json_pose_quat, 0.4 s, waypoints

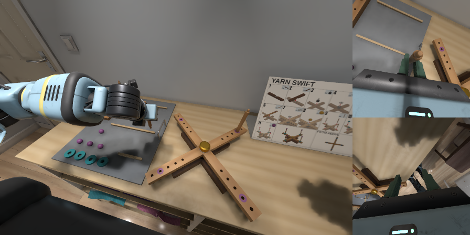R 393 -393 230, -16 18 -97, -73 -68 0, 56. L 516 216 162, 61 11 -78, 17 -98 0, 13. Base. Head 14 43. Camera 197 20 489, 71 17 -68, 24 -97 0
{"right": {"position": [0.393, -0.393, 0.230], "rotation": [0.049, -0.910, 0.398, 0.110], "gripper": 0.056}, "left": {"position": [0.516, 0.216, 0.162], "rotation": [0.031, -0.940, -0.081, -0.329], "gripper": 0.013}, "base": [0.000, 0.000, 0.000], "head": [0.240, 0.748]}

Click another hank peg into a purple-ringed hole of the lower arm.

{"right": {"position": [0.393, -0.393, 0.231]}, "left": {"position": [0.445, 0.069, 0.165], "rotation": [-0.036, -0.939, 0.107, -0.325], "gripper": 0.000}, "head": [0.237, 0.746]}
